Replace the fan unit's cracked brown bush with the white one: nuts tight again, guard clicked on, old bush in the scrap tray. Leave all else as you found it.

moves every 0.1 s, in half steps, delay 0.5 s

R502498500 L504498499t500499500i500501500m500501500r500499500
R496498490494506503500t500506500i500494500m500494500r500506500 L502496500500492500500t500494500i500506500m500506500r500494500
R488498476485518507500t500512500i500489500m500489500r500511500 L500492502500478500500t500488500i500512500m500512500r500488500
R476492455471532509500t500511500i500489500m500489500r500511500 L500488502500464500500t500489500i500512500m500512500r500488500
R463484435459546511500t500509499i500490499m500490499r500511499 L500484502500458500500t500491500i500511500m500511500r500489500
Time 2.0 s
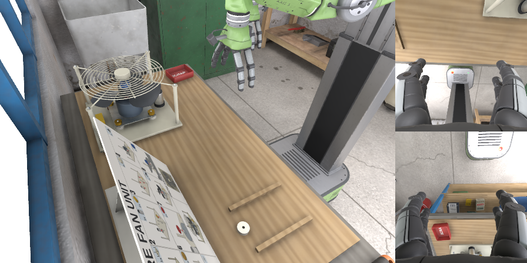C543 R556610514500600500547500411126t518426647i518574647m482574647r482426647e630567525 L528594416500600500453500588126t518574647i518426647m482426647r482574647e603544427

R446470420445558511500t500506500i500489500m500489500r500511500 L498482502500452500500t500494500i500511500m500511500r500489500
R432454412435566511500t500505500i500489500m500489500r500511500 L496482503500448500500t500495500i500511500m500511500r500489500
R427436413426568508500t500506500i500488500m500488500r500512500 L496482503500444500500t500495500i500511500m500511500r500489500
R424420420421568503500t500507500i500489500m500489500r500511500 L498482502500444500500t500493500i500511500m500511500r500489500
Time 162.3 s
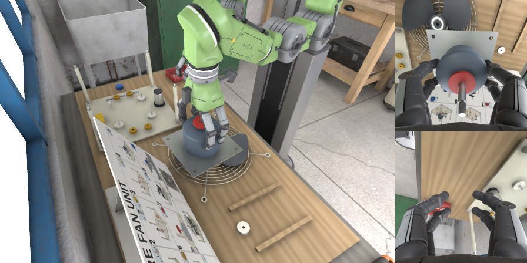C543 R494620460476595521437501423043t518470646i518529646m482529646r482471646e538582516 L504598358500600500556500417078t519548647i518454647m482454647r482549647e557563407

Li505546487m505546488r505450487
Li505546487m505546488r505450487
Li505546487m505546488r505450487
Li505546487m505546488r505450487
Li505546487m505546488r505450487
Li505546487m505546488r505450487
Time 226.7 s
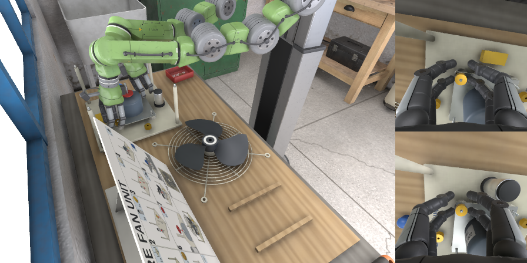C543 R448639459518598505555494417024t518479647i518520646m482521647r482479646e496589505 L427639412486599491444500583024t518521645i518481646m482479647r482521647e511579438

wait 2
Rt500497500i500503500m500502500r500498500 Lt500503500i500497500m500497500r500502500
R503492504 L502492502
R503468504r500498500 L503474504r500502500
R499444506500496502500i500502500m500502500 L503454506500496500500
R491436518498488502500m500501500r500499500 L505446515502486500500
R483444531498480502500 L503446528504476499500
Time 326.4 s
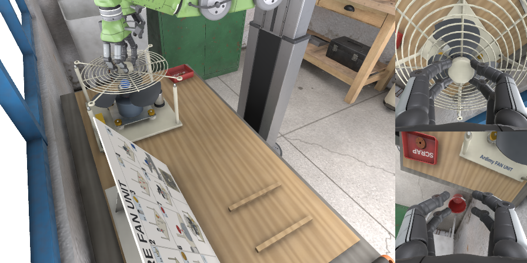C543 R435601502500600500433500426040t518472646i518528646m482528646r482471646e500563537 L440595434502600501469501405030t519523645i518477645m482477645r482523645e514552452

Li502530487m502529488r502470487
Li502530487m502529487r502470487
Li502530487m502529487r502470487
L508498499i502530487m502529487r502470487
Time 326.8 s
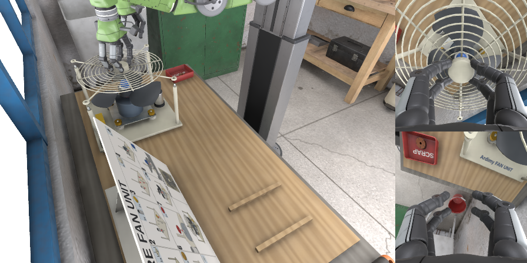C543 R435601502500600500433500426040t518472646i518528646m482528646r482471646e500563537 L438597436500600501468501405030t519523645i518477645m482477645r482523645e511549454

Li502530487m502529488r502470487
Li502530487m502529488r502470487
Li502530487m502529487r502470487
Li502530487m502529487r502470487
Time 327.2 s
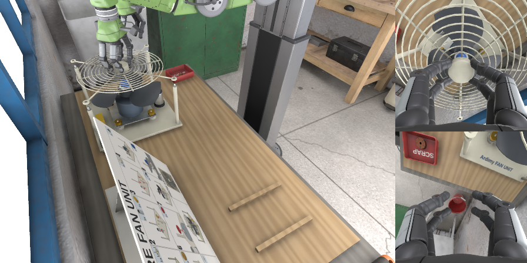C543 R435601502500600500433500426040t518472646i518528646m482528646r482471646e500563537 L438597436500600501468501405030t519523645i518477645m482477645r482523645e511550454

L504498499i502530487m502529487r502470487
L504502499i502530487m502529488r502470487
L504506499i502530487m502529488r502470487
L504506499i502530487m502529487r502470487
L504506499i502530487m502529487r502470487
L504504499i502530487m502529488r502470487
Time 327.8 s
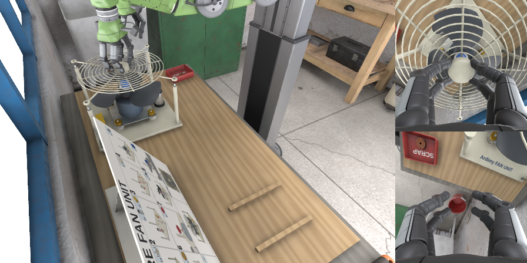C543 R435601502500600500433500426040t518472646i518528646m482528646r482471646e500563537 L438597436500600501468501405030t519523645i518477645m482477645r482523645e512550454

L506504501i502530487m502529488r502470487
L506504501i502530487m502529487r502470486
L506504501i502530487m502529487r502470486
L504504499i502530488m502529488r502470487
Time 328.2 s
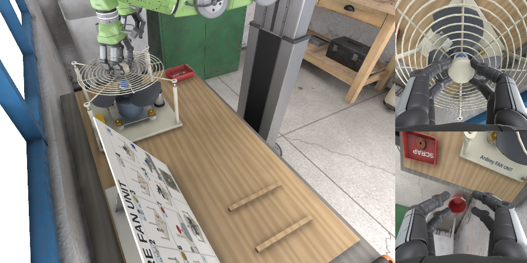C543 R435601502500600500433500426040t518472646i518528646m482528646r482471646e500563537 L438598435500600501468501405030t519523645i518477645m482477645r482523645e512551453

L504502499i502530487m502529487r502470487
L504502499i502530487m502529487r502470487
Li502530487m502529487r502470487
Lt498480492i502530487m502529487r502470487
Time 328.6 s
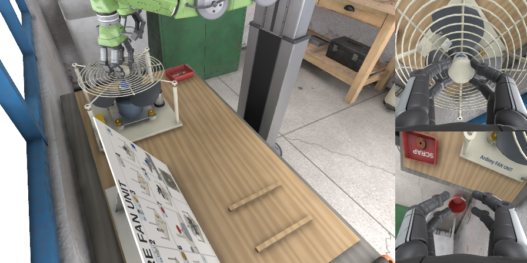C543 R435601502500600500433500426040t518472646i518528646m482528646r482471646e500563537 L438600435500600501468501405030t519523645i518477645m482477645r482523645e512552454

Li502530487m502529487r502470486
Li502530487m502529487r502470486
Lt499480492i502530487m502529487r502470487
L504500501i502531487m502530487r502470487
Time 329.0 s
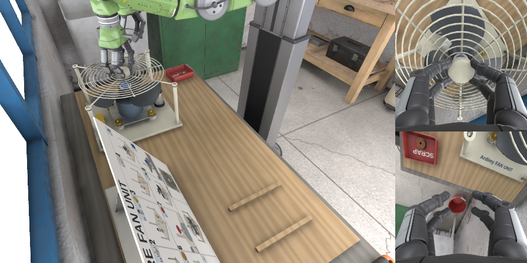C543 R435601502500600500433500426040t518472646i518528646m482528646r482471646e500563537 L438602435500600501468501405030t519523645i518477645m482477645r482523645e512552454

L504508501i502531487m502530487r502470487
L504514501i502531487m502530487r502470486
L506518499i502531487m502530487r502470487
L506524499i502531487m502529487r502470487
L504530499i502531487m502530487r502470487
L504534499
L506536499
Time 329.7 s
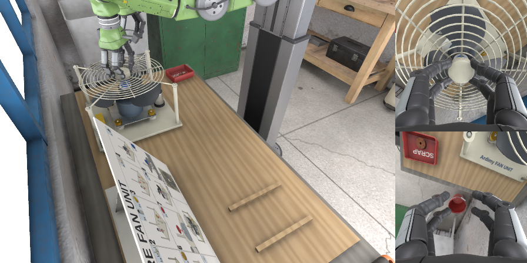C543 R435601502500600500433500426040t518472646i518528646m482528646r482471646e500563537 L438602435500600501468501405030t519523645i518477645m482477645r482523645e512553454

L506538499t500479492i500532487m500531487
Lt500478491i500532486m500531486r500469486
L504530499
L504520499
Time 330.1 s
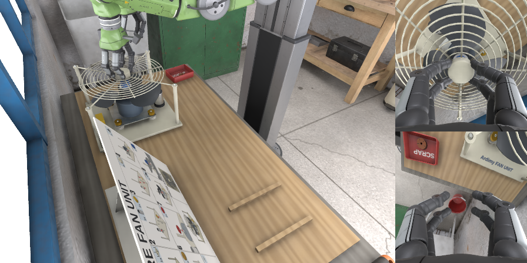C543 R436600502500600500433500426040t518472646i518528646m482528646r482471646e499563537 L438603435499600501468500405030t519523645i518476645m482477645r482522645e512552453

L504510499
L504502499t499478491i500533485m500532485r500468485
L504496499
L504492499
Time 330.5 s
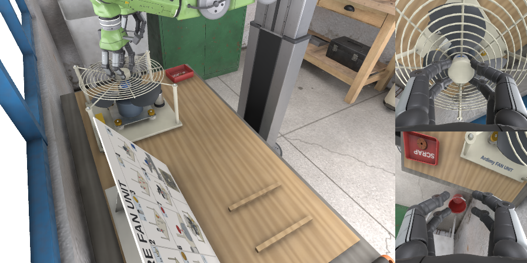C543 R436600502500600500433500426040t518472646i518528646m482528646r482471646e499563536 L438603436499600501468500405030t519523645i518476645m482477645r482522645e512552453

L504488499
hold
hold
L504494499t499484494i500525490m500524490r500476490
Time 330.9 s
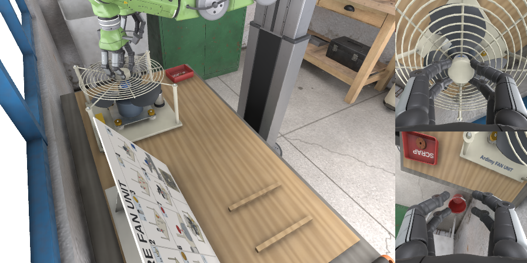C543 R435601502500600500433500426040t518472646i518528646m482528646r482471646e499563536 L438603435500600501468501405030t519523645i518476645m482477645r482522645e512552453

L504496499t500494499i500509498m500509498r500491498
Lt500501500i500499500m500499500r500501500
Lt500501500i500499500m500499500r500501500
Lt500501500i500499500m500499500r500501500
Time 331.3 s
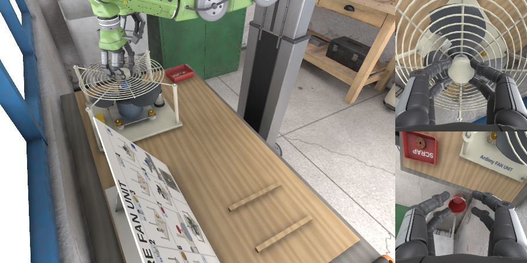C543 R435601502500600500433500426040t518472646i518528646m482528646r482471646e500563537 L438603435500600501468501405030t519523645i518476645m482477645r482522645e512553454

Lt500502500i500499500m500499500r500502500
Lt500506500i500495500m500495500r500506500
L506494499t499513500i500488500m500487500r500514500
L508476499t499511501i500487500m500486500r500512501
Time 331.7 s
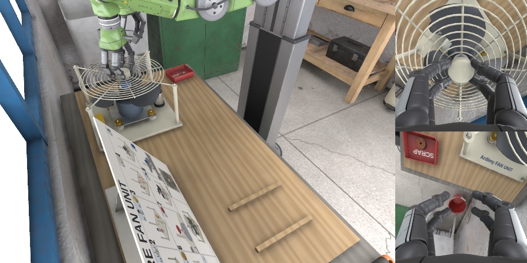C543 R435601502500600500433500426040t518472646i518528646m482528646r482471646e500563537 L438603435500600501468501405034t520524646i518474646m482475646r482524646e512553454

L512462498i500492501m500491501
L531468491i500497500
L554484481t500501500r500502500
L584498470t500501500
L609502459
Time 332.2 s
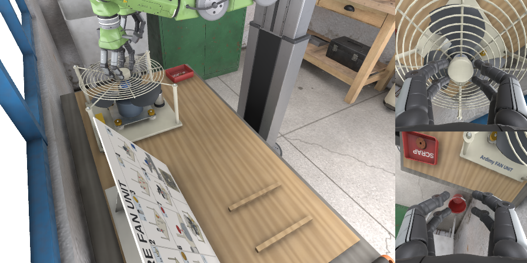C543 R435601502500600500433500426040t518472646i518528646m482528646r482471646e500563537 L438602435500600501468501405051t519534646i518466646m482467646r482533646e512552454

L622506455
L626504454
L626504454
L626506454
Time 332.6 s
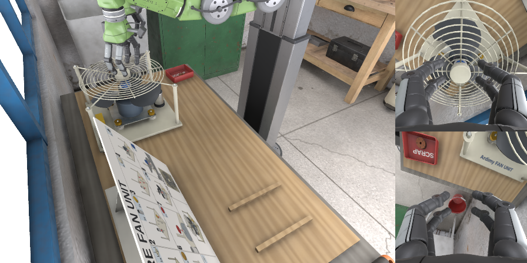C543 R435601502501600500433500426040t518472646i518528646m482528646r482471646e500563537 L445596433499600501468501405061t519538647i518461646m482461647r482538647e515555453

L626506454
L624506453
L622506453
L614508456
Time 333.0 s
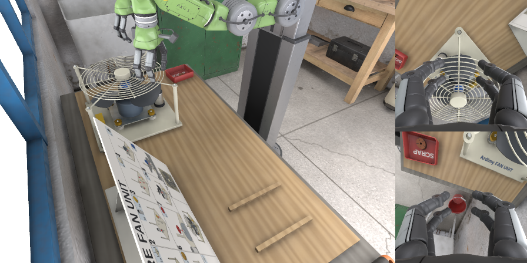C543 R435601502500600500433500426040t518472646i518528646m482528646r482471646e500563537 L469597423499600501468500405062t519539647i518461646m482461647r482539647e534563451

L596514466e559498512
L575522473e542508511
L546538484
L521552494
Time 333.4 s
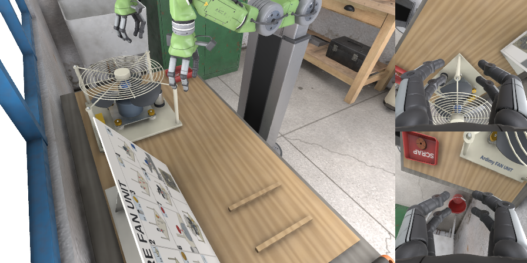C543 R435601502500600500433500426040t518472646i518528646m482528646r482471646e499563537 L495598414499600501468501405062t519539647i518461646m482461647r482539647e554564452

L506536499498500498500
hold
L502500502
hold
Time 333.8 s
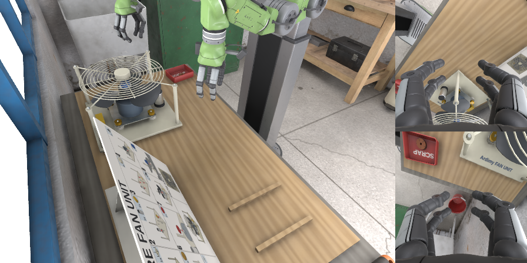C543 R436601502500600500433500426040t518472646i518528646m482528646r482471646e499563537 L513602407499600501468501405062t519539647i518461646m482461647r482539647e567565455

hold
hold
hold
hold
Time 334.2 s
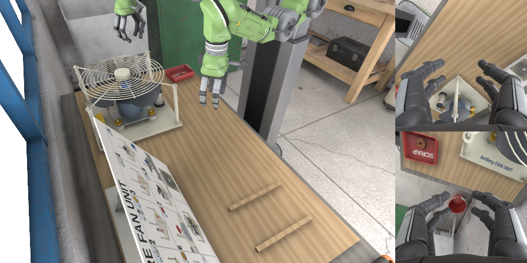C543 R435601502500600500433500426040t518472646i518528646m482528646r482471646e499563537 L514608406500600500468500405062t519539647i518461646m482461647r482539647e568570455

hold
hold
hold
hold
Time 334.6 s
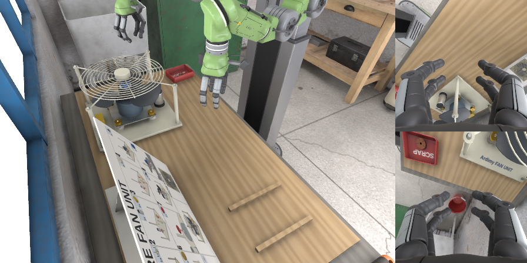C543 R435601502500600500433500426040t518472646i518528646m482528646r482471646e499563537 L514608406500600500468500405062t519539647i518461646m482461647r482539647e568570455

hold
hold
hold
hold
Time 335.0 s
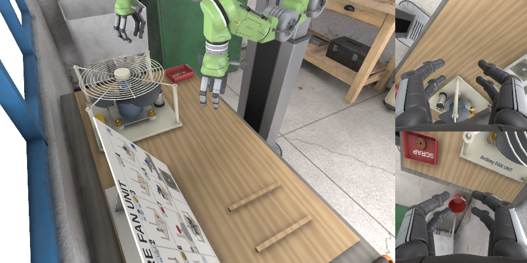C543 R435601502500600500433500426040t518472646i518528646m482528646r482471646e499563537 L514608406500600500468500405062t519539647i518461646m482461647r482539647e568570455

hold
hold
hold
hold
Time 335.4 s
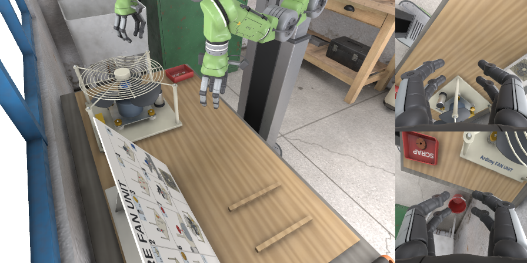C543 R435601502500600500433500426040t518472646i518528646m482528646r482471646e499563537 L514608406500600500468500405062t519539647i518461646m482461647r482539647e568570455

done
